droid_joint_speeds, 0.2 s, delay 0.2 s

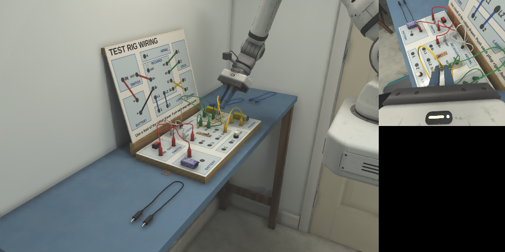R joints 21 43 116 -113 -43 29, 546 -35 939, 23 58 -78, 94 -34 2, 10. Torso joints 613. Base. Camera 91 908 1346, 48 -77 -43, -85 -53 0

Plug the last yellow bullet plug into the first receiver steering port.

[-0.01, 0.13, -0.04, 0.10, 0.03, -0.12, 1.00, 0.000, 0.000, 0.000, 0.00]
